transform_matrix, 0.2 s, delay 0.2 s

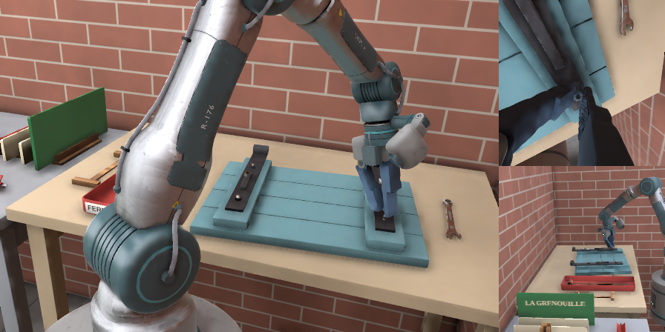R 408 -338 70, -18 -24 -95, -56 -77 30, 12. Base. Camera -460 -280 518, 88 23 -41, 27 -96 4
matrix: 0.805 -0.565 -0.182 0.408 -0.593 -0.767 -0.244 -0.338 -0.002 0.304 -0.953 0.070; gripper: 0.012
base: 0.000 0.000 0.000

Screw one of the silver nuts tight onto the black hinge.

matrix: 0.805 -0.565 -0.182 0.405 -0.594 -0.767 -0.243 -0.337 -0.003 0.304 -0.953 0.063; gripper: 0.008
